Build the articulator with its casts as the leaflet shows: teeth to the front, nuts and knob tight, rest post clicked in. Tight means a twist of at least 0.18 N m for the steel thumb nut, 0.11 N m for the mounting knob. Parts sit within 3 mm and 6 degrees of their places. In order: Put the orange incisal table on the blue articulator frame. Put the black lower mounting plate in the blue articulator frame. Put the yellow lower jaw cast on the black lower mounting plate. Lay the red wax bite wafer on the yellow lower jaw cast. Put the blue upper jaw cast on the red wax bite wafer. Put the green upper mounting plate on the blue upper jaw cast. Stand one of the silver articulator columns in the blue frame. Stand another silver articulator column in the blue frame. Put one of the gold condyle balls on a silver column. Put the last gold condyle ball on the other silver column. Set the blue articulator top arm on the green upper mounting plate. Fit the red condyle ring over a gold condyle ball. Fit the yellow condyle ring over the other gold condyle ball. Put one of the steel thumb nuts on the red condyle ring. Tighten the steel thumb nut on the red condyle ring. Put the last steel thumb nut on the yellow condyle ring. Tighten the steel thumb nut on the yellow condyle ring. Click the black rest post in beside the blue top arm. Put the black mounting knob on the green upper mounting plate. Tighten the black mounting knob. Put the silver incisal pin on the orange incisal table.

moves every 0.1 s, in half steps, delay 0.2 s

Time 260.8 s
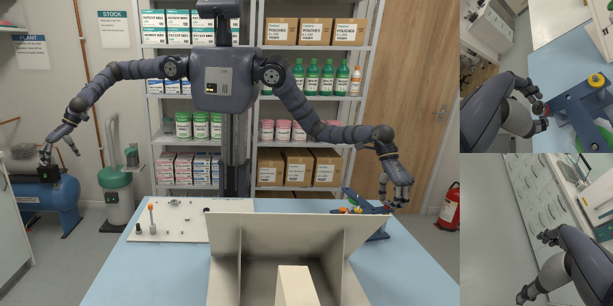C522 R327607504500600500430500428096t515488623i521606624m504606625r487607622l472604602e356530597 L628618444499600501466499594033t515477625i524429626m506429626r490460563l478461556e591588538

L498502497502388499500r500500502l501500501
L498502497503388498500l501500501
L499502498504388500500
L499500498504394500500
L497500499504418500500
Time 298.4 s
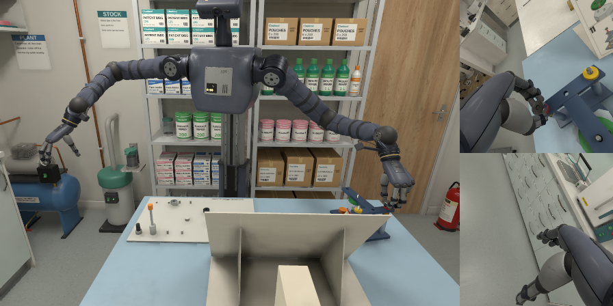C522 R327607504500600500430500428096t515488623i521606624m504606625r487607622l472604602e356530597 L628619444501600500492501600018t517470624i524436625m506437625r490457556l478459551e605575544

L499498498500556500500
hold
hold
Lt494474490m500509496
L497496499500502500500t495480493i498510497m500507497
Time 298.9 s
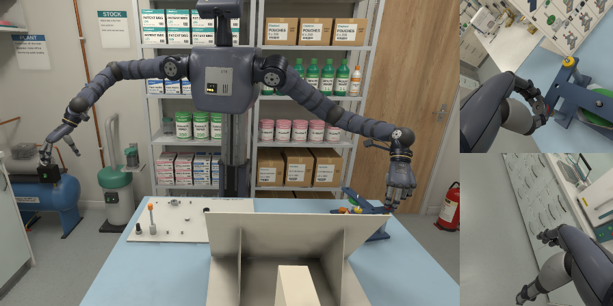C522 R327607504500600500430500428096t515488623i521606624m504606625r487607622l472604602e356530597 L629619444501600500536500593018t518470624i524436625m506438625r490457556l478459551e610569538

Lt498493498i499504499m500502499
Lt500501500i500499500m500499500
L498494501t500502500i500498500m500498500
L496490500t499502500i500497500m500497500
L489482497500504500500t500503500i500496500m500496500
L478476495500508500500t498511500i500489500m501488500r500500503l500500503
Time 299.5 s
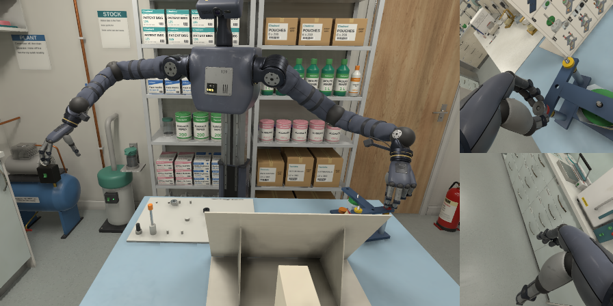C522 R327607504500600500430500428096t515488623i521606624m504606625r487607622l472604602e356530597 L628618444500600499537500593022t518473625i524435626m505436625r490457556l478459551e610569538

L454474490500518500500t497515499i500488500m501487500r500501503l500501503
L430478484502526499500t498511500m501490500r500502507l501502506
L411482481500532500500t499504500r500501504l500501504
L400486481501536502500l500500503
L396492483501538502500t500499500r500500502l500500502
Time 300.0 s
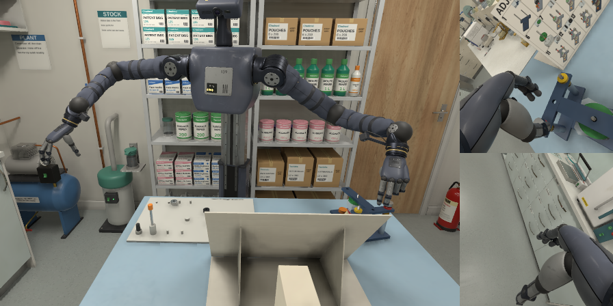C522 R327607504500600500430500428096t515488623i521606624m504606625r487607622l472604602e356530597 L619612442501600499548500588050t516487624i524421626m506422625r490459560l478460555e610568537

L396496486500538500500
L398498490500538500500r500500502
L399500491501538502500r500500502l501500501
L398502494499538503500
L397504497498538501500e498494462
